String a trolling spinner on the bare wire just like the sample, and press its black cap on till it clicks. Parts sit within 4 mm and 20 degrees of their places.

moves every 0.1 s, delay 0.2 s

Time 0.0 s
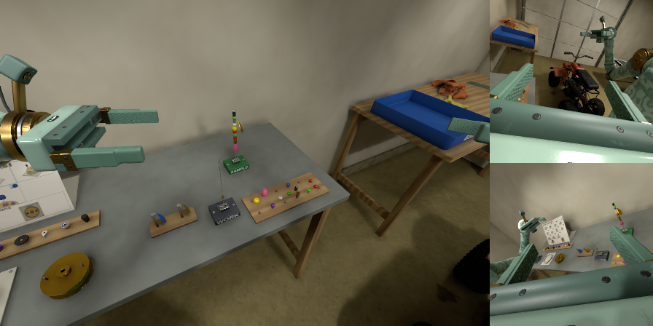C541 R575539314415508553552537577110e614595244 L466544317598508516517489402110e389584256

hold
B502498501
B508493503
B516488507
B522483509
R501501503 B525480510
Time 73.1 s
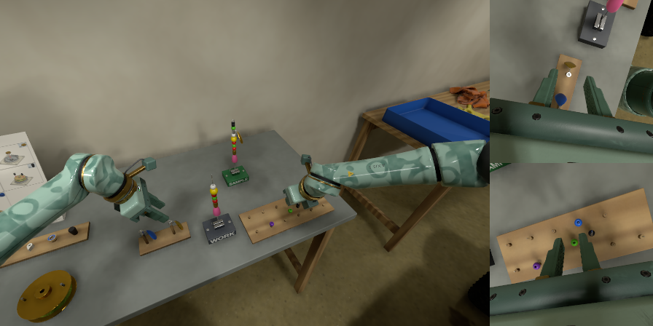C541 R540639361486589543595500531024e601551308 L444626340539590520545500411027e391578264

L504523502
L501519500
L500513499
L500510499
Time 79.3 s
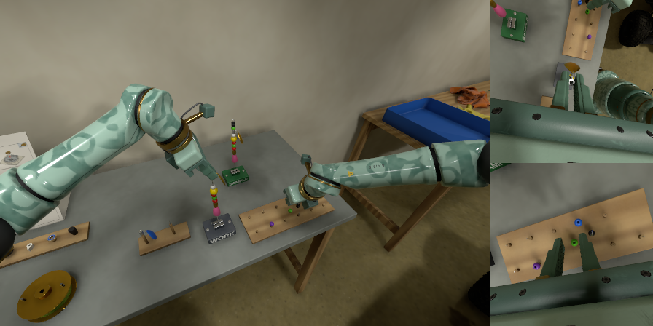C541 R540639361486589543595500531024e601551308 L481595345541590517539500408009e410564285

L499514500
L500510500
hold
L500501499500500500517
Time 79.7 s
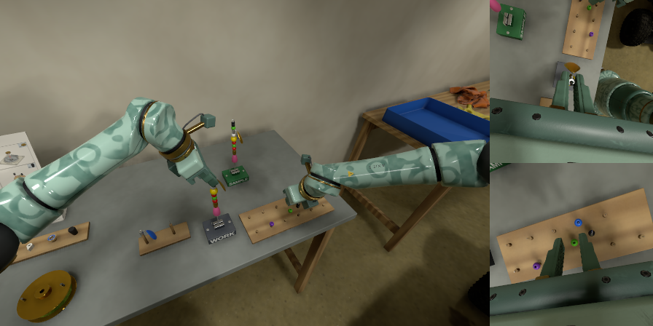C541 R540639361486589543595500531024e601551308 L480600345541590517539500408009e410566284

hold
hold
hold
hold
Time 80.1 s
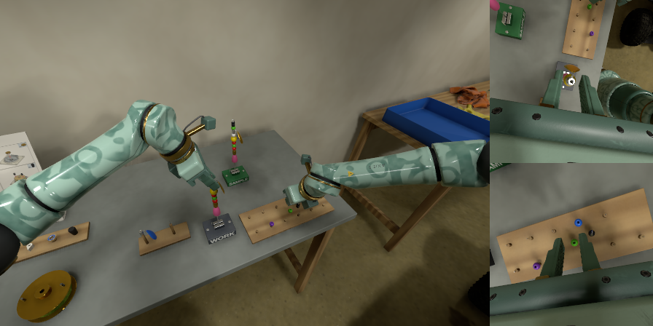C541 R540639361486589543595500531024e601551308 L480601345541590517539500408026e411567284

hold
hold
hold
hold
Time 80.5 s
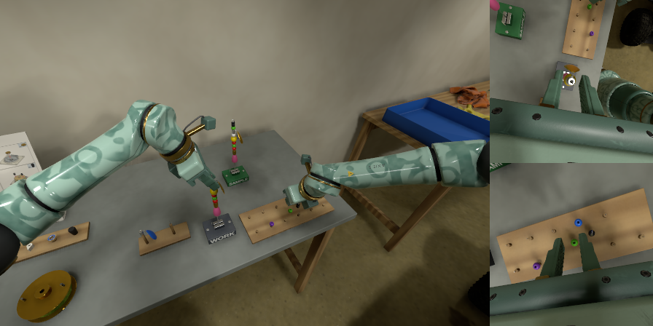C541 R540639361486589543595500531024e601551308 L480601345541590517539500408026e411567284

R501500499 L499499499
R500504499 L494499497
R500510500 L487500494500499500508
R499518500 L474503490500498500500
R500523500 L462505486500497500500
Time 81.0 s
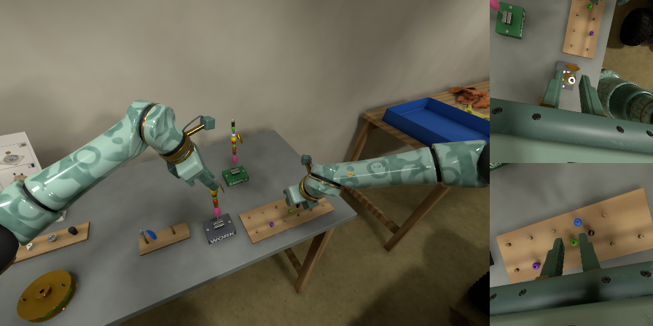C541 R540640361485589543595500531024e601551308 L479601345541590517539500408026e409567283

R500520499 L453509484500494499500e465511471
R500515499 L448513484500491499500e464513466
R499511499 L447515484500489500500e466511464
R500508500 L446516484500489500500
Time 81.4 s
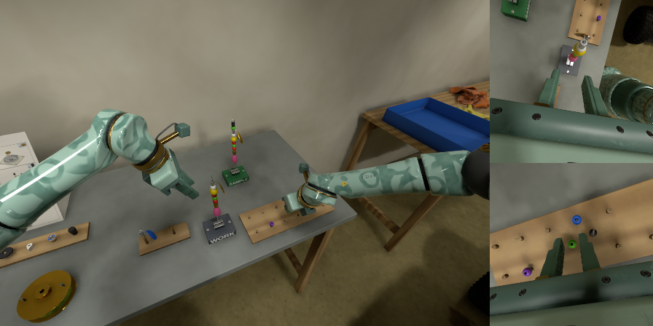C541 R540648361486589543595500531024e598556308 L465603340540589520544500410034e398570275

R500504500 L447515485500489500500
R500501500500500500486 L447515485500490500500
L451514486500491500500
L457513487500491500500
